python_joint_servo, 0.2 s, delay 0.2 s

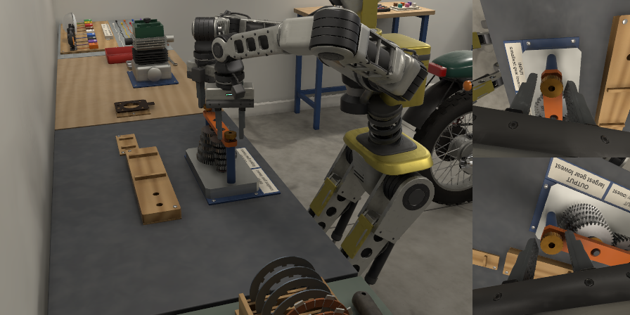R joints 93 33 -81 101 -85 100 -146, 430 -111 166, 0 0 -100, -57 82 0, 40. L joints 122 29 -118 103 -64 74 139, 423 106 166, 0 0 -100, 97 -25 0, 40. Torso joints 372. Base. Camera 710 1248 648, -23 -88 -42, -97 26 -1
right.servo_j([1.621, 0.580, -1.408, 1.770, -1.488, 1.746, -2.546])
right.gripper.move(0.040)
left.servo_j([2.136, 0.500, -2.056, 1.793, -1.115, 1.298, 2.428])
left.gripper.move(0.040)
torso.move(0.372)
base.move(0.000, 0.000, 0.000)

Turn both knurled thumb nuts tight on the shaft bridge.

right.servo_j([1.615, 0.579, -1.400, 1.773, -1.495, 1.750, -2.788])
right.gripper.move(0.000)
left.servo_j([2.169, 0.483, -2.101, 1.794, -1.085, 1.265, 2.649])
left.gripper.move(0.000)
